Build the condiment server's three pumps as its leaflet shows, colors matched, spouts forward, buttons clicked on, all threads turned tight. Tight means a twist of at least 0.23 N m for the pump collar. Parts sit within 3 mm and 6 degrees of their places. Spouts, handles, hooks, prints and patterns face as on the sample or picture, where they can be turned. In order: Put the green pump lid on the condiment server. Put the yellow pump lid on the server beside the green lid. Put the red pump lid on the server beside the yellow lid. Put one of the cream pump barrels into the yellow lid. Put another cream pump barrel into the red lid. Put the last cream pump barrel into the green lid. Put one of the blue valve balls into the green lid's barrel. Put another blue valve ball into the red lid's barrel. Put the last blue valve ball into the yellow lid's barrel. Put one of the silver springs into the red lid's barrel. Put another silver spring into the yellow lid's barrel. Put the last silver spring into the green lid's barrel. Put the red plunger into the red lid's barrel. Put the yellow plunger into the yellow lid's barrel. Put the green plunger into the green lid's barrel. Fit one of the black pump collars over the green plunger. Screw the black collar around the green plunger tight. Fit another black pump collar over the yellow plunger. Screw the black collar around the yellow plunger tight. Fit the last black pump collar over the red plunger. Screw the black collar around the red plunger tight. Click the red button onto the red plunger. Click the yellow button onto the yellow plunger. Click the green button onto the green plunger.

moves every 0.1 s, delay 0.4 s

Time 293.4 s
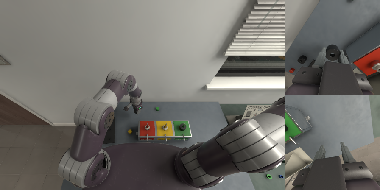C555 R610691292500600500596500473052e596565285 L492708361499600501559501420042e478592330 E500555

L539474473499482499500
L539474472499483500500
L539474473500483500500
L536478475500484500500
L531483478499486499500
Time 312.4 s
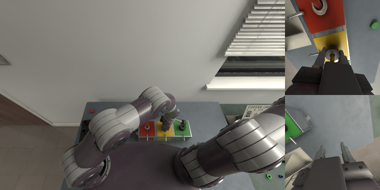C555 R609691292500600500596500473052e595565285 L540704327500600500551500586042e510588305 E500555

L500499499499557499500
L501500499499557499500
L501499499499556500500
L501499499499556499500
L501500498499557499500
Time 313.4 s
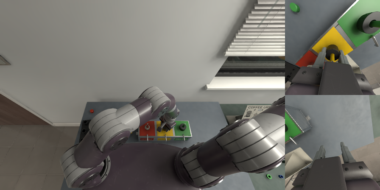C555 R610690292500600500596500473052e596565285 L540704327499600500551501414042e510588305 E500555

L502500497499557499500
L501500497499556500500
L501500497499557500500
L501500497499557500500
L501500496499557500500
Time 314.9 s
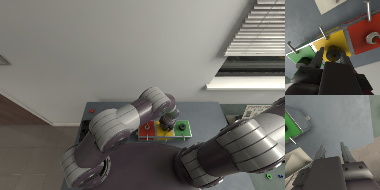C555 R609691292500600500596501473052e595565286 L540705327500600500418500558055e510588305 E500555

hold
L499499499500482500500
L499499499500463500500
L499499500500451500500
L499499500500446500500
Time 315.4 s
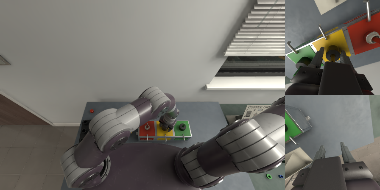C555 R609690292500600500596500473052e595565286 L540705327500600500418500558055e510588305 E500555

L499499499501445501500
L499499499501444501500
L499499499500443500500
L499499499500444500500
L499500499500444500500
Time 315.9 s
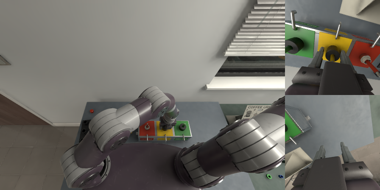C555 R609690292500600500596500473052e595565286 L540705327500600500401500486055e510588305 E500555

L499500499500444500500
L499499499500444500500
L499499500500444501500
L499499500500445501500
L499499499501445500500
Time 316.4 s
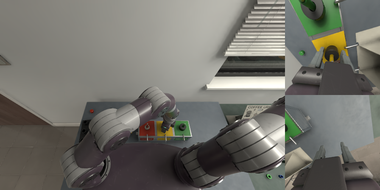C555 R609690292500600500596500473052e595565286 L540705327500600500463500407055e510588305 E500555

L500499499501444500500
L499499499500444500500
L499499499500444500500
L499499499500444500500
L499499499500444500500
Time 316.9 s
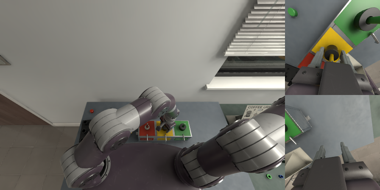C555 R609690292500600500596500473052e595565285 L540705327500600500561500421055e510588305 E500555

L499499500501444500500
L499499500501444500500
L499500499500444500500
L499500499500444500500
L499499499500444500500
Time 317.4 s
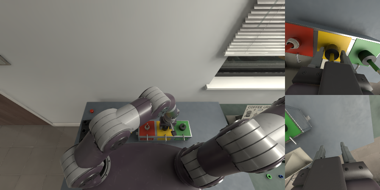C555 R609690292500600500596500473052e595565286 L540705327500600500599500512055e510588305 E500555

L499499499501445500500
L499499499501445500500
L499499499500448500500
L499499499500456500500
L499499500500474500500
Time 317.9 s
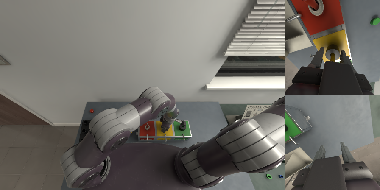C555 R609690292500600500596500473052e595565286 L540705327500600499540500592055e510588305 E500555

L499499500500490500500
hold
L499499499500500500484
hold
hold
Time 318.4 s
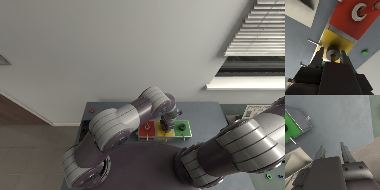C555 R609690292500600500596500473052e595565286 L540705327500600499468501595055e510588305 E500555

hold
hold
L500500497500501500496
hold
hold
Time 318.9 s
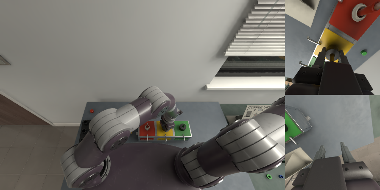C555 R609691292500600500596500473052e595565285 L540705327500600499468501595042e510588305 E500555

L500500498500518500500
L500500498500538500500
L500500498500549500500
L500500498500554499500
L500500498500556499500
L500500498500557499500
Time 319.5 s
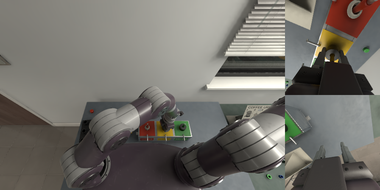C555 R610690292500600500596500473052e596565285 L540705327500600499486501599042e510588305 E500555

L500500498500557499500
L500500498500557499500
L500500498500557499500
L500500498499557499500
L500500498499557499500
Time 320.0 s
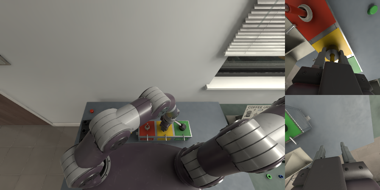C555 R609690292500600500596500473052e596565285 L540705327500600500575500566042e510588305 E500555

L501500498500557499500
L501500498500557499500
L501500498499557499500
L501500498499557499500
L501500498499557499500
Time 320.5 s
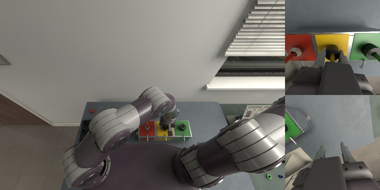C555 R610690292500600500596500473052e596565285 L540705327500600500595500469042e510588305 E500555

L501500498499557499500
L502500498499558499500
L502500498499558499500
L502500497499557499500
L501500497499556499500
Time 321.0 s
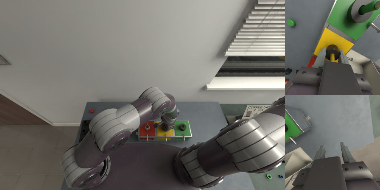C555 R610690292500600500596500473052e596565285 L540705327499600500522501402042e510588305 E500555

L501500497499556499500
L501500497499557500500
L501500497499557500500
L501500497499557500500
L501500497499557499500
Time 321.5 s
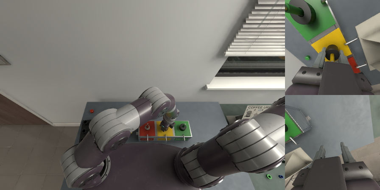C555 R610690292500600500596500473052e596565285 L540705327500600501434500425042e511588305 E500555

L501500497499552499500
L501500497499545499513
L500499497500528499500
hold
L499499499
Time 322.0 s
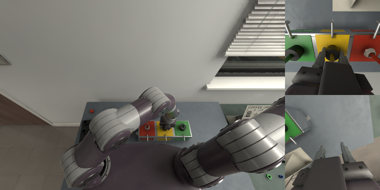C555 R610690292500600500596500473052e596565285 L540705327500600500404500528042e510589305 E500555

hold
hold
hold
hold
L499499499500482500500
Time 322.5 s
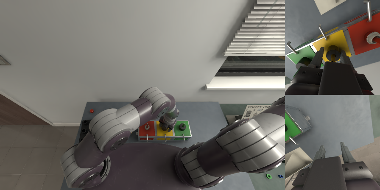C555 R609690292500600500596500473052e595565286 L540705327500600500418500558055e510589305 E500555

L499500499500463500500
L499500500500451500500
L499499500500447500500
L499499499500445501500
L499499499500444501500
L499499499500444500500
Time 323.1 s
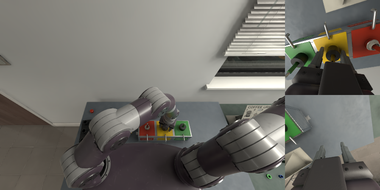C555 R609690292500600500596500473052e595565286 L540705327500600500406500534055e510589305 E500555

L499499499501444500500
L499499499501444500500
L499499499500444500500
L499499499500444500500
L499500500500444500500
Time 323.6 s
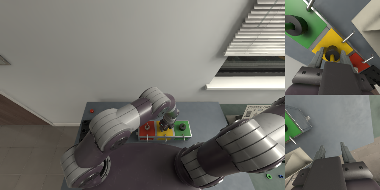C555 R609690292500600500596500473052e595565286 L540705327500600500421500438055e510589305 E500555

L499500500500444500500
L499499499500444500500
L499499499500444500500
L499499499500443500500
L499499499500444500500
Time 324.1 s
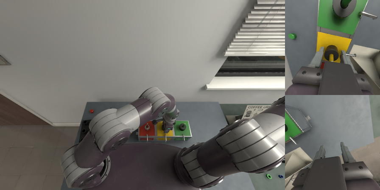C555 R609690292500600500596500473052e595565286 L540705327500600500513500401055e510589305 E500555

L499499499500444500500
L499499500500444500500
L499499500500444500500
L499499499500444500500
L499499499500444501500
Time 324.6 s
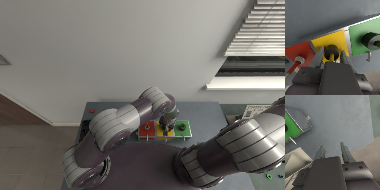C555 R609690292500600500596500473052e595565286 L540705327500600500592500461055e510589305 E500555

L499499499501444501500
L499500499501444500500
L499500499501444500500
L499499499500445500500
L499499499500449500500
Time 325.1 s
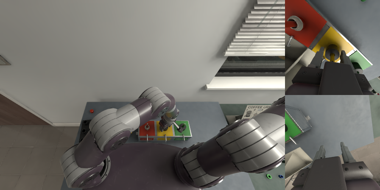C555 R609690292500600500596500473052e595565286 L540705327500600499580500560055e510589305 E500555

L499499500500456500500
L499499500501473500500
hold
L499499499500499500500
L499499499500500500483
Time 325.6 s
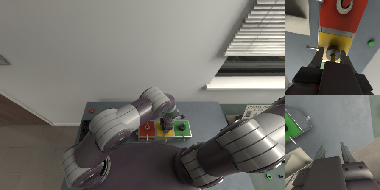C555 R609690292500600500596500473052e595565286 L540705327500600500492500600055e510589305 E500555

hold
hold
hold
hold
hold
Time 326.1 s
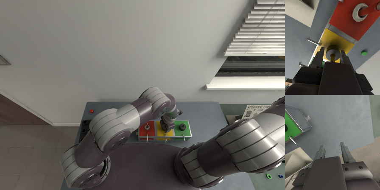C555 R609690292500600500596500473052e595565286 L540705327500600500468500595042e510589305 E500555

L500500497500517500500
L500500497500535500500
L500500498500545500500
L500500498499549499500
L500500498499552499500
L500500498500551500500
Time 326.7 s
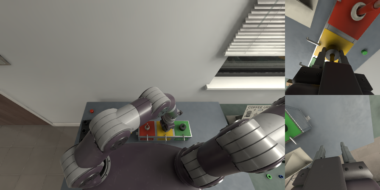C555 R609690292500600500596500473052e595565285 L540705327500600500476500597042e510589305 E500555

L500500498500552500500
L500500498499552499500
L500500498499552499500
L500500498500552500500
L500500499500551500500
